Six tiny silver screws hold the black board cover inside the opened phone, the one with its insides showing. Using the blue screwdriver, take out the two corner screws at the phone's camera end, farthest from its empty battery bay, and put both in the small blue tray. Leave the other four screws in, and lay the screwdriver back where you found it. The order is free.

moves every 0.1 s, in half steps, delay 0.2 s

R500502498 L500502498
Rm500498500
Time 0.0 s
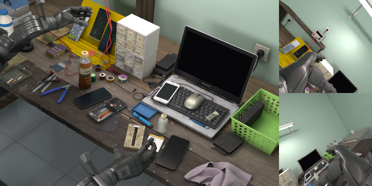C539 R513755504515517597594467491096t515488623i521606624m504606625r487607622l472604602e430809434 L464731651600508498498500400096t515512623i521394624m504394625r487393622l472396602e367789642

Ri498500500m500481499r500489501l500498501
Ri496500500m500456485r500458494l502476507
Ri495500500m502444462r502436467l506446496
Rm502458456r503448447l507438468
Ri498500500m502481468r502475456l504462454
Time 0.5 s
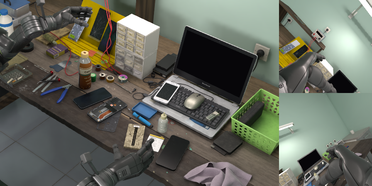C539 R513755504515517597594467491086t515488623i518605624m504573618r487578620l473590608e430809434 L464731651600508498498499400096t515512623i521394624m504394625r487393622l472396602e368789642

Rl502488462
Rm500499494l500500484
Rm500500495r500501495l501500495
Lm500502500
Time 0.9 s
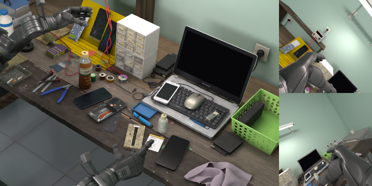C539 R513755504515517597594467491071t515488623i516605624m506543578r490539571l478539563e430809434 L464731651600508498498499400096t515512623i521394624m504394625r487393622l472396602e368789642

Li498500500m500519499r500511501l500502501
Rl500500499 Li496500500m500544485r500542494l502524507
Li495500500m502556462r502564467l506554496
Lm502542456r503552448l507562468
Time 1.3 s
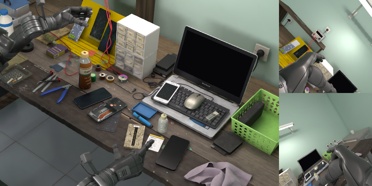C539 R513755504515517597594467491072t515488623i516605624m506543574r490540567l479539560e430809434 L464731651600508498498499400096t515512623i520394624m504405625r487400622l472397603e368789642

Li498500500m502519468r502525456l504539454
Ll502512462
Lm500501494r500500495l500500484
Lm500500495r500499495l501500495
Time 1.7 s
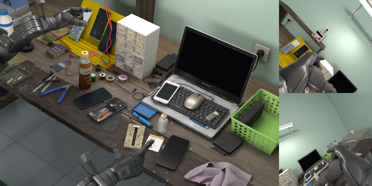C539 R513755504515517597594467491072t515488623i516605624m506543574r490540566l479539560e430809434 L464731651600508498498499400071t515512623i516396624m506456580r490461572l478462570e368789642

hold
R498498502504498500500
R496490506508496500500 Ll500499499
R495482512512492499500e510496502
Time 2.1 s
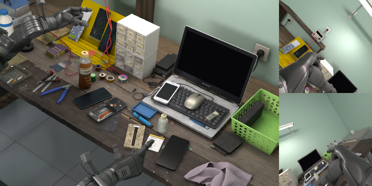C539 R513755504515517597594467491072t515488623i516605624m506543574r490540566l479539560e430809434 L464731651600508498498500400072t515512623i516395624m506457574r490460567l479462560e368789642

R491474516516490501500e514494499
R489468519522488501500e514494501
R487460521528486501500e516494505
R487452523532482503500e520492507
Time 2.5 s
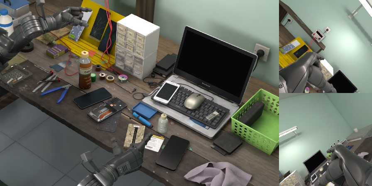C539 R511750507509507599595468494072t515488623i516605624m506543574r490540566l479539560e431808434 L464731651600508498498499400072t515512623i516395624m506457574r490460566l479461560e368789642

R485448521536480506500e522492509
R485442519540478508500e525492511
R489438515545476510500e527490511
R492438510549476514500e529488511
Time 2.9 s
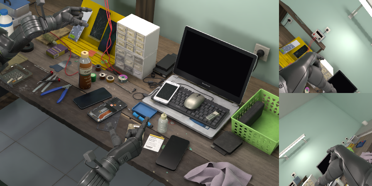C539 R508738512496483598596472499072t515488623i516605624m506543574r490540566l479539560e435807436 L464731651600508498498500400072t515512623i516395624m506457574r490460566l479461560e368789642

R498438506551476520500e531486511
R504440500553474524500e533484511
R514442497553474528500e535480512
R524452495552474534500e535480512
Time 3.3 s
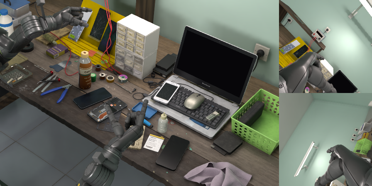C539 R506722514484448584598482508072t515488623i516605624m506543574r490540566l479539560e440805438 L464731651600508498498499400072t515512623i516395624m506457574r490460566l479461560e368789642

R536462496552474542500e537476510
R548476500550474548500e536474508
R556488505548474552500
R565504517547472560500
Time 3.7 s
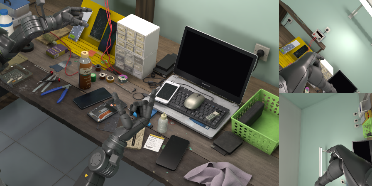C539 R513711513489417554597503524072t515488623i516605624m506543574r490540566l479539560e447802442 L464731651600508498498499400072t515512623i516395624m506457574r490460566l479461560e368789642

R564518535545464568500e543466516
R557530559545454574500e543464522
R546540586550442580500e545460530
R529544609554432586500e546456536
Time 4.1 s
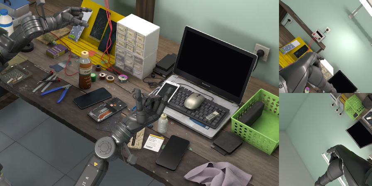C539 R527712517521405524579531552072t515488623i516605624m506543574r490540566l479539560e455796446 L464731651600508498498499400072t515512623i516395624m506457574r490460566l479461560e368789642

R512552628554428594500e546454540
R498556634553432600500e544450542
R490564627549440602500e542448542
R489570613543452604500e536446538
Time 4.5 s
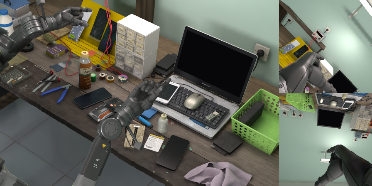C539 R535723541570429513519535592072t515488623i516606624m506543574r490540566l479539560e463789454 L464731651600508498498499400072t515512623i516395624m506457574r490460566l479461560e368789642

R492576592535466606500e532448537
R493572574531480605500e528448537
R493574558527490605500e526452535
R488568547523498601500e522454533
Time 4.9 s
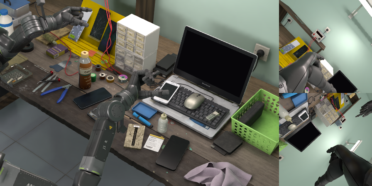C539 R535741565596491526474501597072t515488623i516606624m506543574r490540566l479539560e470779463 L464731651600508498498500400072t515512623i516395624m506457574r490460566l479461560e368789642

R482566539521506599500e518456533
R478556533518512593500e515456531
R473548525514516587500e513458529
R471540519512518584500e511460530
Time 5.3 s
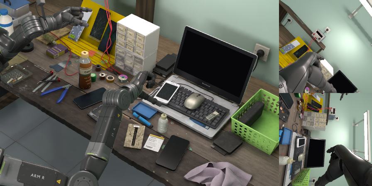C539 R531758575579554529487469594072t515488623i516606624m506543574r490540566l479539560e474771470 L464731651600508498498499400072t515512623i516395624m506457574r490460566l479461560e368789642

R469530513510522580500e507462528
R470524509505524574500e507464526
R472520505503524568500e505466524
R476516503503524560500e503470522
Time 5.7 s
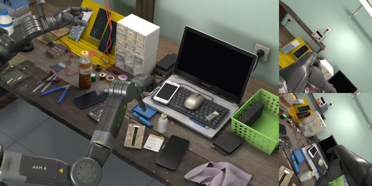C539 R524767579539589525523464590072t515488623i516606624m506543574r490540566l479539560e477763476 L464731651600508498498499400072t515512623i516395624m506457574r490460566l479461560e368789642

R478508501502526552500e503472520
R480506499500524548500e503476518
R484502497498522542500e503478516
R486500497498520536500e501480514
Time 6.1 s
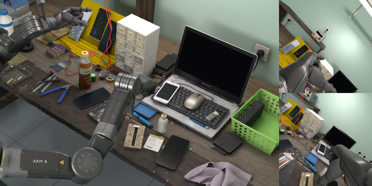C539 R518770581503597523552479583072t515488623i516606624m506543574r490540566l479539560e477757480 L464731651600508498498499400072t515512623i516395624m506457574r490460566l479461560e368789642

R486500497499516528500e501482512
R488498497499512522500e500484510
R492500496499510518500e500488508
R496500498499506512500
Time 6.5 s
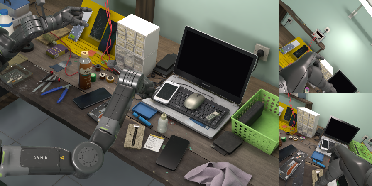C539 R514770580481595523566495575072t515488623i516606624m506543574r490540566l479539560e478754482 L464731651600508498498499400072t515512623i516395624m506457574r490460566l479461560e368789642

R498500498
hold
hold
hold
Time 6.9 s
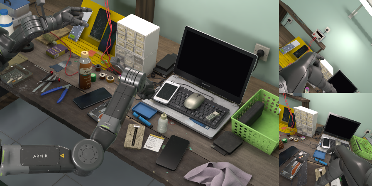C539 R513770580475594523569501573072t515488623i516606624m506543574r490540566l479539560e478752483 L464731651600508498498499400072t515512623i516395624m506457574r490460566l479461560e368789642

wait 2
R498500496
hold
R498502496
R498502496
hold
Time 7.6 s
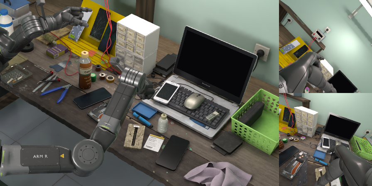C539 R513770580475594523569500573072t515488623i516606624m506543574r490540566l479539560e478752483 L464731651600508498498499400072t515512623i516395624m506457574r490460566l479461560e368789642

Rt500502501i500498501 L500500496502502500500t500498501i500502501
R500502500t500507501i500493501 L506496492510510504500t500493501i500507501
R500504502t500512501i500489501 L511494485520520507500t500488501i500511501
R500506504t500514501i500488501 L515492481524524509500t500486501i500512501
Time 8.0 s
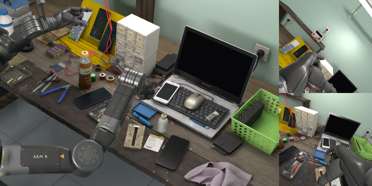C539 R513770580475594523569500573070t515489623i516604624m506543574r490540566l479539560e478752483 L465731651600508496496501400070t515512623i516396624m506457574r490460566l479461560e368789642

R500508502i499487500 L515492479526524509500i499513500
R500508502i499487500 L515490479526526509500i499513500
R502508504t500503498i500488500 L517490479527526511500t500497498i500512500
R502508506t500508499i500488500 L517490479527526511500t500492499i500512500
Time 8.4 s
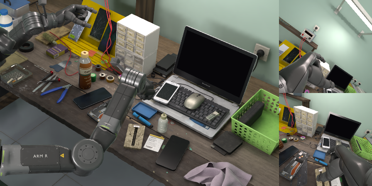C539 R514771581475594523569500573047t515504626i515588625m506543574r490540566l479539560e478753484 L468730647597517481478518404047t515496626i515412625m506457574r490460566l479461560e365786644

R502510504t500511500i500488500 L517492479526526509500t500489500i500512500
R502510504502502500500t500511500i500488500 L517492479526526509500t500489500i500511500
R502510504t500511500i500489500e500492504 L517490479526526509500t500489500i500505500
R502510506t500510500i500495500e500486504 L517490479526526509500t500490500i500504500
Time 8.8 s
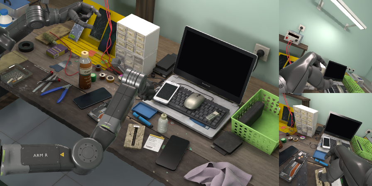C539 R514773582475594523569500573031t515512624i515573625m506543574r490540566l479539560e477753485 L472728642590530468459533415031t515488624i515427625m506457574r490460566l479461560e362779647

R502510506t500510500i500496500e500486506 L517490477526526509500t500498500
R502512506t500503500e500488508 L517490477526526509500t500495499i501510498m500500499r500500499l500500499
R504512506t500505499i501490498m500500499r500500499l500500499e500488510 L517490479527526511500t500499500i500501500m500500501l501500500
R504512506t500501500i500499500m500500501r500501500l501500500e498490510 L519490479527526511500t500496500
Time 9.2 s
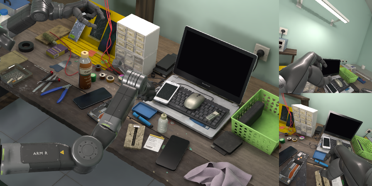C539 R515775584475594524569500572015t515524625i515566626m506543574r490540566l479539560e477752486 L476727638580543458441544433020t515479624i515432626m506457574r490460566l479461559e362770652

R502510506t500504500m500500501e498490510 L519490477526524509500t500492499i500505499m500499500r500500499l500500499
R502510506t500505499i500498499m500501500r500501500e498488510 L517490475526526509500t500499500i500498500m500499500r500500501l500500501
R502512506t501514496i502487495m500500497r500500497l500500498e498490510 L517492477526526509500t500499500
R502512506t500501500i500502500m500501500r500499500l499500500e499490512 L519492477526526509500i499495501r500500501l500500501
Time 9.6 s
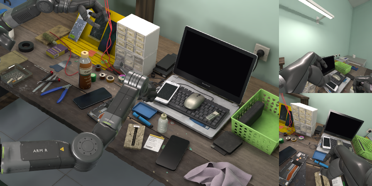C539 R516778586475594524569500572011t515527624i516563625m506543575r490540566l479539559e477750487 L480725633568557454427550455011t515473624i516436625m506457574r490460565l479461559e365758656

R502512506m500500501r500500501e499490512 L519492475527524511500t500501500
R502508506l500500501e499490512 L517488475527524511500
R502510504e499490512 L517490475526526509500
R502508504e499490512 L519490475526526509500
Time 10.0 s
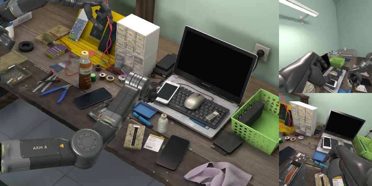C539 R517780588475594524569500572007t515531624i516562625m506544574r490540566l478539559e477748489 L483724629554571455416551480015t515474624i515432626m506456574r490460567l478461560e370745658

R502508506e497490512 L519492475526526509500
R500510504e499492512 L519492475526526509500
R500510504e497492512 L519492475526526509500
R502508504e497492512 L517492473527526511500
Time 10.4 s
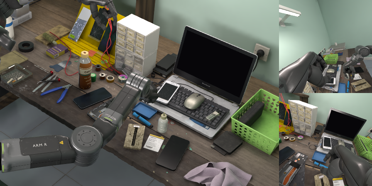C539 R518782589475594524569500572010t515529624i516564625m506544574r490540566l478539559e477747490 L487722624540582460411546506016t515475624i515432626m506456574r490460567l478461560e376729658

R502508504e497490512 L517492473526524509500
R502508504e497492512 L519492473526526509500
R502506504e497492512 L519490473526526509500
R500508504e497492512 L519492473527526511500
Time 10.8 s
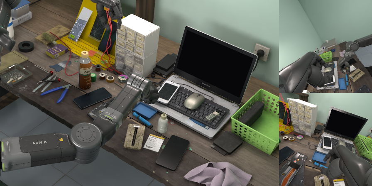C539 R519784591475594524569500572010t515529624i516564625m506544574r490540566l478539559e476746492 L491720620527592471412536531016t515475624i515432626m506456574r490460567l478461560e385715655

R500508502e497492512 L517492473527524511500
R500506502 L517492473526526509500
R500506502 L517492473526526509500
R500508502 L517494473526526509500
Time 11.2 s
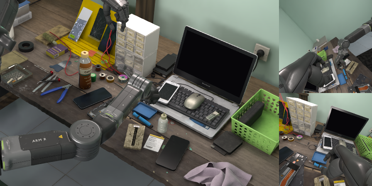C539 R520785592475594524569500572010t515529624i516564625m506544574r490540566l478539559e476744494 L495719615516598485418521553016t515475624i515432626m506456574r490460567l478461560e395704649

R500506502 L517494471526524509500
R500506502 L517494471527524511500
R500506502 L517494473527526511500
R500506502 L517494473526526509500e560488457
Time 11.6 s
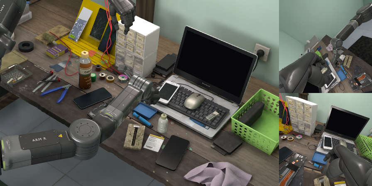C539 R520786593475594524569500572010t515529624i516564625m506544574r490540566l478539559e475745495 L499717610507600503429503570016t515475624i515432626m506456574r490460567l478461560e406696641

R500506502 L515494473524524509500e558494459
L509498482516516505500
hold
hold
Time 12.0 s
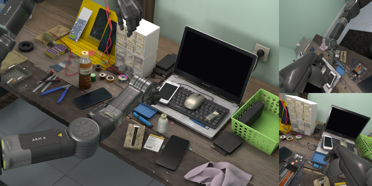C539 R521788594475594524569500572010t515529624i516564625m506544574r490540566l478539559e474746497 L502716606502598519443485581016t515475624i515432626m506456574r490460567l478461560e418693632

hold
hold
hold
R498500496
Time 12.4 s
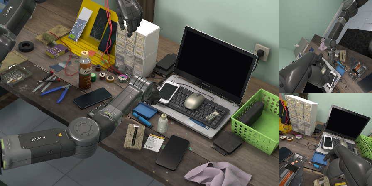C539 R520787594475594524569500572010t515529624i516564625m506544574r490540566l478539559e474746497 L502716606503598521444484581016t515475624i515432626m506456574r490460567l478461560e420692631

L496502494
R498500496
R498500496
hold
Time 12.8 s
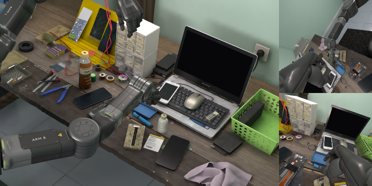C539 R521787594475594524569500572010t515529624i516564625m506544574r490540566l478539559e474746497 L502716605503598521444484581016t515475624i515432626m506456574r490460567l478461560e420692631

hold
R498506498e500514504 L500506496500500502500
R498524498e502554506 L502522498e512520497
R498546498500500502500e504592508 L504542498e512538503
R500554498e506606510 L504554500e510548510
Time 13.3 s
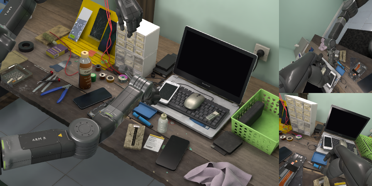C539 R521788593475594524569500572010t515529624i516564625m506544574r490540566l478539559e474747497 L502716606502598521444484581016t515475624i515432626m506456574r490460567l478461560e420692631

R500550498e506602510 L500552498e508550510
R498536498e507590512 L494536496e504544508
R496518496e503572516 L490516494e502532504
R494498496500500498500e497542518 L488500495
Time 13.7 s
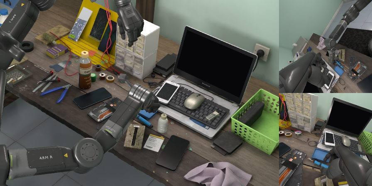C539 R521798594474594524569501572010t515529624i516564625m506544574r490540566l478539559e476768498 L504727606501598521444484581016t515475624i515432626m506456574r490460567l478461560e421702633

R496492498e495510514
Re496496508
hold
hold
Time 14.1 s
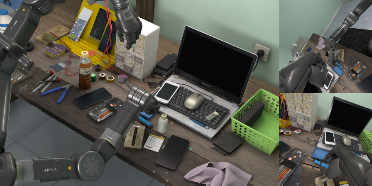C539 R521799593475594524569500572010t515529624i516564625m506544574r490540566l478539559e476779500 L502728605502598521444484581016t515475624i515432626m506456574r490460567l478461560e421706634

R506520500e500492502
R510534504500498500500e500488504
R510538502e502488502
R506534502e502492500
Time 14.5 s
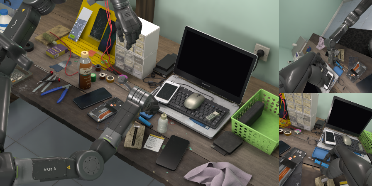C539 R521801594475594524569500572010t515529624i516564625m506544574r490540566l478539559e476779500 L502729605502598521444484581016t515475624i515432626m506456574r490460567l478461560e421706634

R504520498e500494500
hold
R498502498 L498500498
hold
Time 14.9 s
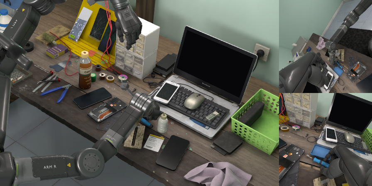C539 R523808594475594523569500573010t515529624i516564625m506544574r490540566l478539559e476777500 L502729605502598521444484581016t515475624i515432626m506456574r490460567l478461560e421706634

hold
hold
hold
hold
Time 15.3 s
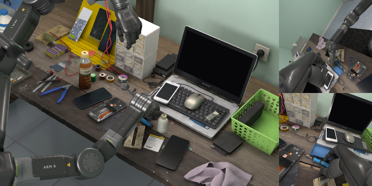C539 R523808594475594524569500573010t515529624i516564625m506544574r490540566l478539559e476777500 L502729606502598521444484581016t515475624i515432626m506456574r490460567l478461560e421706634

R498500498
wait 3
R498504498
R496506498e504492498
R496508498i499500500e506490496
R500510498e504492498
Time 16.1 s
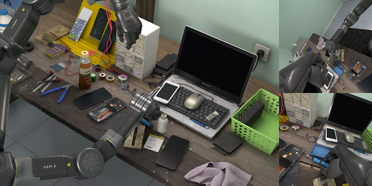C539 R523808595475594524569500573009t515529624i516563625m506544574r490540566l478539559e476777500 L502728606502598521444484581016t515475624i515432626m506456574r490460567l478461560e421706634

R498508498e502492500
R498510498i499502501e500492500
R498500498i499503501e498498504
Ri499504501
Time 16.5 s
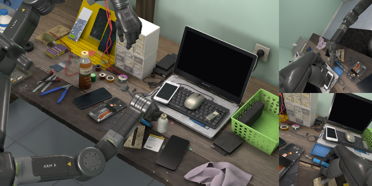C539 R523809594475594524569500573008t515530624i515562625m506544574r490540566l478539559e477776499 L502728605502598521444484581016t515475624i515432626m506456574r490460567l478461560e421706634

hold
hold
hold
Ri499504500
Rt500502500i500499500
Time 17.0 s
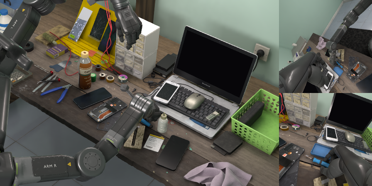C539 R523809594475594524569500573009t515529624i515563625m506544574r490540566l478539559e477776499 L502728606502598521444484581016t515475624i515432626m506456574r490460567l478461560e421706634

R500502498t499504500i500497500
hold
R498502498t499504500i500496500
Rt500504500i501496500e502492500
Rt500501500i500499500
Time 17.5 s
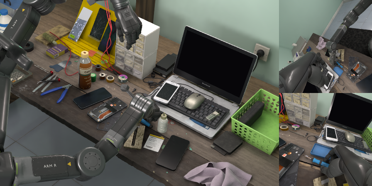C539 R523809594475594524569500573005t515532624i516560625m506544574r490540566l478539559e477776499 L502728606502598521444484581016t515475624i515432626m506456574r490460567l478461560e421706634

Rt501505498i501495498m500500499r500500499
Rt501511496i502490496m500500497r500500497l501500498
Rt501515495i502487495
Rt500510497i501492497m500500497r500500497l501501497
